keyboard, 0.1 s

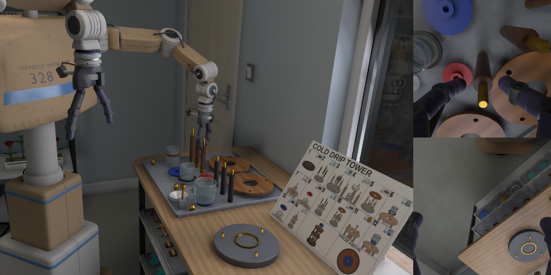R -267 289 891, 0 100 0, 38 0 92, 126, tips 0 -74 146, 0 74 147. L 13 551 1511, -1 100 0, 39 0 92, 35, tips 0 26 146, 0 -25 146. Base. Camera 687, 2 33 95, 100 -5 0

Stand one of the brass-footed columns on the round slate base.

L> f4 x13 thumb 0 -6 0 index 0 6 0
